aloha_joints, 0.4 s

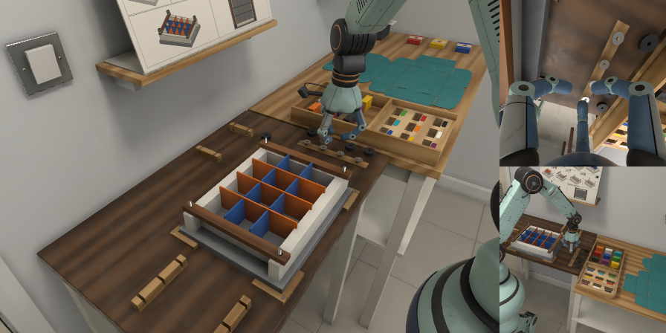R joints 38 26 109 9 39 55, 362 -284 76, 1 2 -100, -17 -99 -2, 31, tips 0 -26 133, 20 11 133, -19 11 133. Torso joints 279. Base. Camera 115 436 554, 46 -65 -61, -82 -57 -2
[0.658, 0.456, 1.895, 0.161, 0.689, 0.963, 0.22, 0.000, -0.026, 0.133, 0.020, 0.011, 0.133, -0.019, 0.011, 0.133, 0.279, 0.000, 0.000, 0.000]

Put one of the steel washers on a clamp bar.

[0.703, 0.503, 1.882, 0.156, 0.649, 0.958, 0.20, 0.000, -0.022, 0.133, 0.019, 0.011, 0.133, -0.019, 0.011, 0.133, 0.279, 0.000, 0.000, 0.000]
